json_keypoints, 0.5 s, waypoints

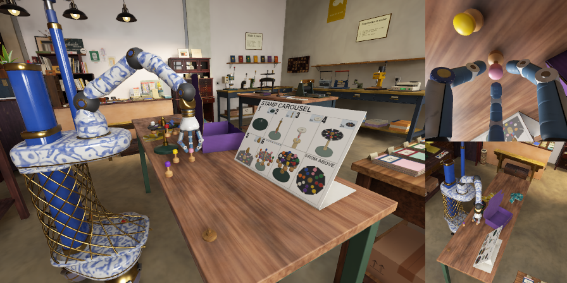R 539 -256 884, 1 -1 -100, 91 43 0, 33, tips 0 -25 146, 21 13 147, -21 12 146. Base. Camera 465 -1096 1191, 19 93 -32, 98 -22 -4
{"arm": {"points": [537.9, -255.4, 1004.2, 514.4, -267.5, 884.1, 562.8, -244.7, 884.3], "thumb": [0.0, -24.6, 146.5], "index": [21.4, 12.5, 146.8], "middle": [-21.4, 12.4, 146.3]}, "base": [0.0, 0.0, 0.000]}

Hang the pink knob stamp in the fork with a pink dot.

{"arm": {"points": [537.4, -255.5, 1004.1, 519.1, -265.2, 884.0, 557.4, -247.2, 884.2], "thumb": [0.0, -18.3, 146.5], "index": [15.3, 8.9, 146.8], "middle": [-17.4, 10.4, 146.3]}, "base": [-0.2, 0.7, 0.000]}
